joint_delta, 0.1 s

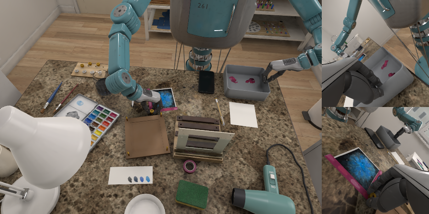R joints 74 24 -70 40 106 -82 -104, 569 -197 16, 5 2 -100, -36 93 0, 7, tips 14 34 125, 24 54 126, 5 58 126. L joints 1 53 3 113 98 -81 -70, 345 286 60, 0 -18 -98, -6 98 -18, 0, tips 15 -39 124, 22 -50 125, 4 -52 125. Torso joints 257. Base. Camera 1035 -75 672, -59 -11 -80, -17 98 0

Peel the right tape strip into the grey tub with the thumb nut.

R495516487527509509509493t503519494i498492497m500490496 L501500500501500500501500t507475489i497519490m500509495 B500500500
